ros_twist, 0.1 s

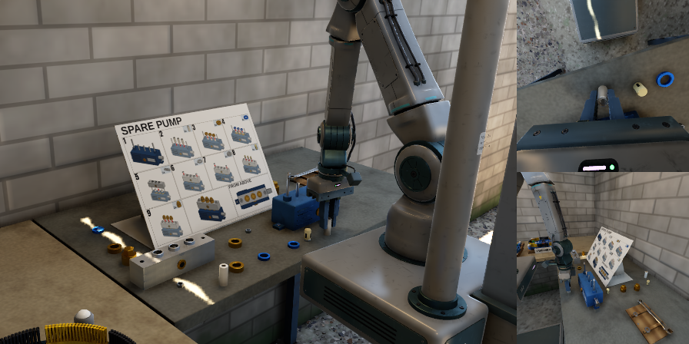R 370 -62 33, 0 -1 -100, 8 100 -1, 16. Base. Camera -478 844 587, 74 -59 -33, -61 -79 4

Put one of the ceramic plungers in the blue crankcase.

twist: {linear: {x: 0.015, y: 0.000, z: 0.090}, angular: {x: 0.00, y: 0.00, z: 0.00}}
gripper: {position: 0.012}
cmd_vel: {linear: {x: 0.000, y: 0.000}, angular: {z: 0.00}}
